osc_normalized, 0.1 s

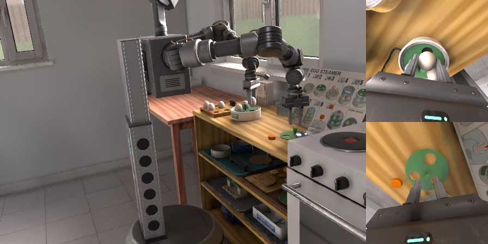R 553 -373 70, -1 0 -100, 97 -24 -1, 32. L 515 -7 101, 0 0 -100, -80 -60 0, 42. Base. Camera -300 -1758 557, 22 94 -27, 96 -26 -9

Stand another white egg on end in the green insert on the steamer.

[0.000, 0.000, 0.000, 0.000, 0.000, 0.000, 0.41, 0.001, 0.003, -0.058, 0.000, 0.000, 0.000, 0.29, 0.000, 0.000, 0.000]
